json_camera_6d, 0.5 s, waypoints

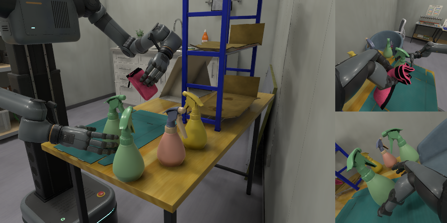R -222 83 821, 65 8 76, 73 23 -65, 96, tips 17 -21 118, 30 114 119, 6 115 120, -19 115 116. L -96 -127 942, -63 76 15, -19 -34 92, 7, tips 16 -25 123, 24 -48 124, 6 -49 125, -13 -48 122. Base. Camera 413, -1 -94 -34
{"right": {"position": [-0.222, 0.083, 0.821], "rotation": [0.230, -0.969, -0.092, 0.725, 0.234, -0.648], "gripper": 0.096, "thumb": [0.017, -0.021, 0.118], "index": [0.030, 0.114, 0.119], "middle": [0.006, 0.115, 0.120], "ring": [-0.019, 0.115, 0.116]}, "left": {"position": [-0.096, -0.127, 0.942], "rotation": [-0.754, -0.552, -0.356, -0.186, -0.340, 0.922], "gripper": 0.007, "thumb": [0.016, -0.025, 0.123], "index": [0.024, -0.048, 0.124], "middle": [0.006, -0.049, 0.125], "ring": [-0.013, -0.048, 0.122]}, "base": [0.000, 0.000, 0.000]}

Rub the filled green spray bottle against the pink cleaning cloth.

{"right": {"position": [-0.182, 0.084, 0.864], "rotation": [0.232, -0.968, -0.091, 0.724, 0.234, -0.648], "gripper": 0.096, "thumb": [0.017, -0.021, 0.118], "index": [0.030, 0.114, 0.119], "middle": [0.006, 0.115, 0.120], "ring": [-0.019, 0.115, 0.117]}, "left": {"position": [-0.096, -0.127, 0.942], "rotation": [-0.754, -0.553, -0.354, -0.184, -0.340, 0.922], "gripper": 0.000, "thumb": [0.021, -0.062, 0.108], "index": [0.022, -0.027, 0.114], "middle": [0.006, -0.037, 0.118], "ring": [-0.012, -0.049, 0.121]}, "base": [0.000, 0.000, 0.000]}
